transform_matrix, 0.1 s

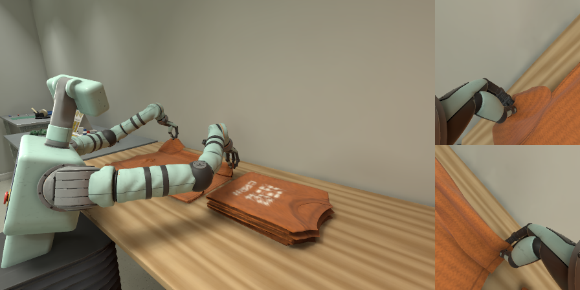R 744 -116 54, 0 0 -100, 98 18 0, 0, tips 14 38 102, 17 50 105, 1 45 103. L 708 357 112, 1 0 -100, -98 -18 -1, 0, tips 15 -36 103, 18 -48 105, 7 -45 104. Base. Camera 89 -864 437, 59 76 -27, 78 -62 -4
right matrix: -0.180 0.984 0.005 0.744 0.984 0.180 -0.004 -0.116 -0.005 0.004 -1.000 0.054; gripper: 0.000; thumb: 0.014 0.038 0.102; index: 0.017 0.050 0.105; middle: 0.001 0.045 0.103
left matrix: 0.177 -0.984 0.007 0.708 -0.984 -0.177 0.002 0.357 -0.001 -0.007 -1.000 0.112; gripper: 0.000; thumb: 0.015 -0.036 0.103; index: 0.018 -0.048 0.105; middle: 0.007 -0.045 0.104
base: 0.000 0.000 0.000

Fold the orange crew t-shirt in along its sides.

right matrix: -0.180 0.984 0.001 0.735 0.984 0.180 -0.004 -0.118 -0.004 0.000 -1.000 0.058; thumb: 0.019 0.070 0.080; index: 0.016 0.023 0.090; middle: 0.004 0.036 0.098
left matrix: 0.177 -0.984 -0.001 0.684 -0.984 -0.177 -0.001 0.353 0.001 0.001 -1.000 0.122; thumb: 0.019 -0.070 0.079; index: 0.016 -0.021 0.090; middle: 0.005 -0.035 0.098
